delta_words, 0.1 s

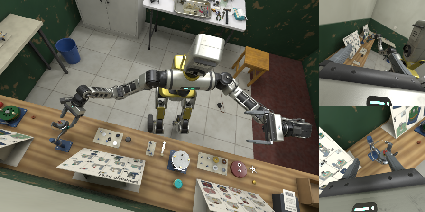R -432 931 337, -52 62 -59, -75 0 66, 76. L 449 615 226, -98 15 8, 5 -19 98, 110. Base. Camera 1161, 10 89 44, 99 -11 0

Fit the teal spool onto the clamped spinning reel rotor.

R right 53 down 2 near 26 ccw 9 L right 0 B500500500
